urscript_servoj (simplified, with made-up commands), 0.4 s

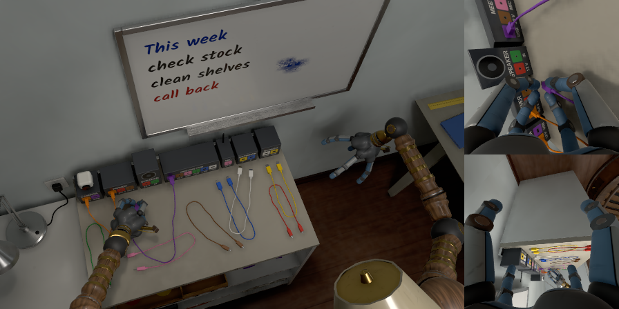R joints 60 57 -68 78 81 -91 -115, 744 -404 95, 9 49 -87, -59 73 35, 195, tips 0 -110 179, 109 0 179, 0 109 179, -109 0 179. L joints 69 86 -125 90 74 -3 56, 804 460 41, 72 -31 -62, -68 -48 -56, 22, tips 0 24 178, 18 0 176, 0 -18 176, -23 -1 178. Torso joints 296. Base. Camera 67 357 1755, 44 -17 -88, -29 -96 4
right: servoj([1.0559, 1.0009, -1.1803, 1.3530, 1.4183, -1.5951, -2.0087])
right: rq_move(0)
right: set_thumb([0.000, -0.110, 0.179])
right: set_index([0.109, 0.000, 0.179])
right: set_middle([0.000, 0.109, 0.179])
right: set_ring([-0.109, 0.000, 0.179])
left: servoj([1.2083, 1.4953, -2.1774, 1.5690, 1.2948, -0.0572, 0.9711])
left: rq_move(226)
left: set_thumb([0.000, 0.024, 0.178])
left: set_index([0.018, 0.000, 0.176])
left: set_middle([0.000, -0.018, 0.176])
left: set_ring([-0.023, -0.001, 0.178])
set_torso([0.296])
set_base([0.000, 0.000, 0.0000])

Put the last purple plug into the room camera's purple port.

left: servoj([1.2150, 1.5205, -2.1692, 1.5918, 1.3037, -0.0657, 0.9793])
left: rq_move(229)
left: set_thumb([0.000, 0.021, 0.176])
left: set_index([0.017, 0.000, 0.176])
left: set_middle([0.000, -0.019, 0.176])
left: set_ring([-0.020, 0.003, 0.177])
set_base([0.000, 0.000, -0.0004])
